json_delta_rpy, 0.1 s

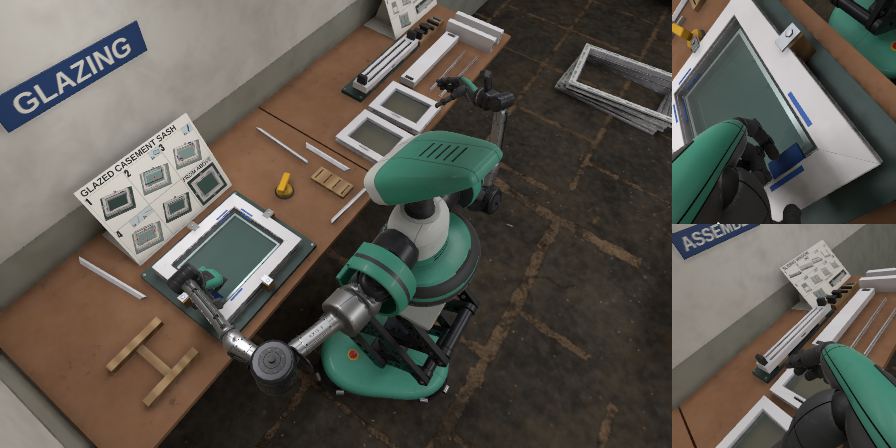R 253 -527 303, 78 35 -52, 41 -91 0, 96, tips 15 -12 123, 21 106 124, 4 106 125, -13 107 122, -28 104 102. L 465 424 70, 13 31 -94, -3 95 31, 32, tips 16 -15 108, 16 -79 109, 7 -44 74, -10 -40 66, -22 -39 59. Base. Camera -78 657 1263, 27 -47 -84, -82 -57 5

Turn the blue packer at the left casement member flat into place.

{"left": {"position": {"x": 0.2, "y": -3.1, "z": -2.1}, "grip": 0.34}}
